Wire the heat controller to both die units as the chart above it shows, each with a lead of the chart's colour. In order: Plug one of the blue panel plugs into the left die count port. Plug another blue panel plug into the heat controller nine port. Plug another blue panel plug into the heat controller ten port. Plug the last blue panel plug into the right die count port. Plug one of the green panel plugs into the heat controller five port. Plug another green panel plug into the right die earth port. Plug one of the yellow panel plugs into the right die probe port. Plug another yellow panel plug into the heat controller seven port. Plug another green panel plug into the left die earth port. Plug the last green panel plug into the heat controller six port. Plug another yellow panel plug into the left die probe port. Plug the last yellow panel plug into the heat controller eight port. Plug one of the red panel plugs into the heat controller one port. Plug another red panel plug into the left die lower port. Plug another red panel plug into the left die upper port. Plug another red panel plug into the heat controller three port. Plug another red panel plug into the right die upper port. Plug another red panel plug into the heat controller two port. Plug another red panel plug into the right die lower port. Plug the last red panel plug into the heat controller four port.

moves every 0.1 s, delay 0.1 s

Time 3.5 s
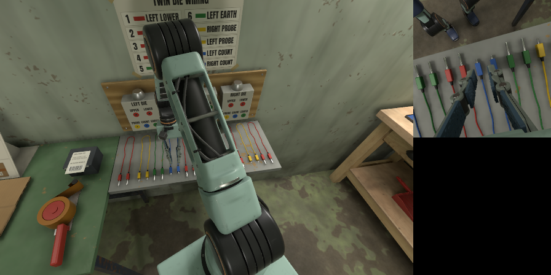C548 R466673371505596471402500482023e486539338

R507519501500499501500e511511513
R504520500500499500500e510513513
R501518501e509512512
R500516500e507511510
R500513500e505509508
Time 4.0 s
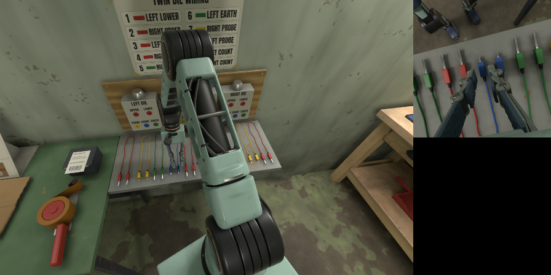C548 R469682371506595471402500481023e491545344

R500508500e504506505
R500504500500500500477e505503504
R500502500
hold
hold
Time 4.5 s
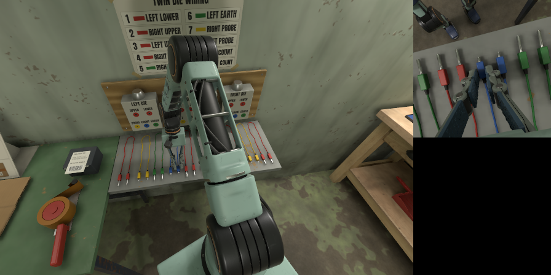C548 R469686371506595471402500481013e493548347

hold
hold
R500499500
R500495500500503500500
R501489501500507500500e511492498
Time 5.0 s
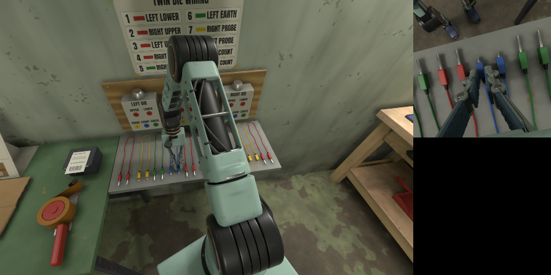C548 R469685371506595471402500481012e493548347

R501482502500516500500e518488497
R501478504499525501500e517485494
R497476510499533501500e513484492
R494476515499538500500
R490477516499539500500
